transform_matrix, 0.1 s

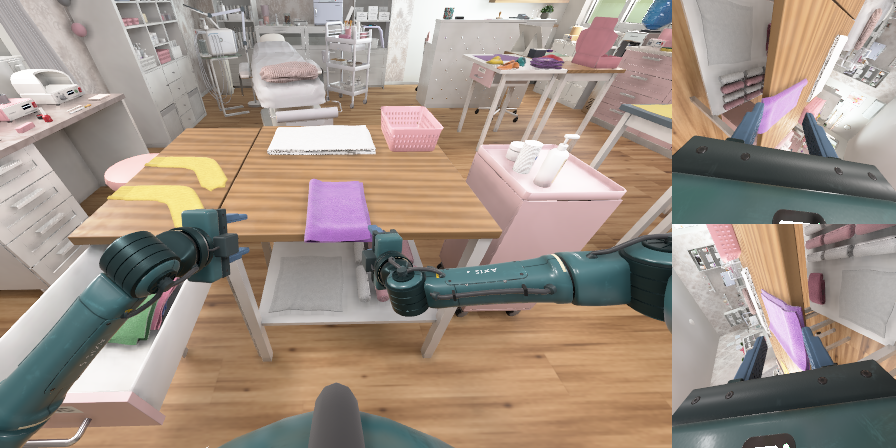R 566 -85 850, 93 14 -35, -35 -2 -94, 50. L 498 185 932, 83 -21 -52, 54 2 84, 55. Base. Head 0 40. Camera 114 0 1281, 77 0 -64, 0 -100 0
right matrix: 0.137 -0.350 0.927 0.566 -0.990 -0.016 0.140 -0.085 -0.034 -0.937 -0.349 0.850; gripper: 0.050
left matrix: 0.170 0.538 0.826 0.498 0.977 0.016 -0.213 0.185 -0.128 0.843 -0.523 0.932; gripper: 0.055
base: 0.000 0.000 0.000
head: 0.002 0.700

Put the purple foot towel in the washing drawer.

right matrix: 0.149 -0.225 0.963 0.570 -0.989 -0.019 0.149 -0.085 -0.015 -0.974 -0.226 0.829
